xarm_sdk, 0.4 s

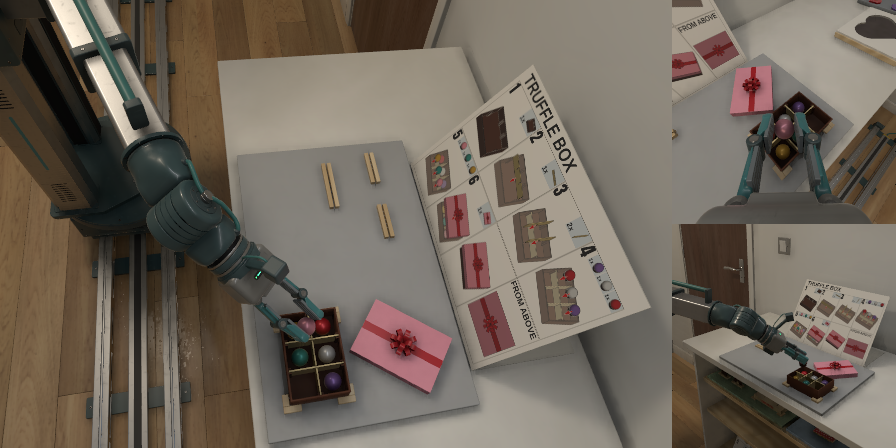R 448 -803 128, 62 -53 -58, -65 -76 -1, 27. Camera 388 -1014 837, 17 45 -88, 98 -18 9
arm.set_servo_cartesian([447.9, -802.8, 127.8, -179.5, -54.9, -41.2])
arm.set_gripper_position(235)

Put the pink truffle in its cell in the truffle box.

arm.set_servo_cartesian([438.1, -871.3, 87.1, -180.4, -54.7, -44.2])
arm.set_gripper_position(227)
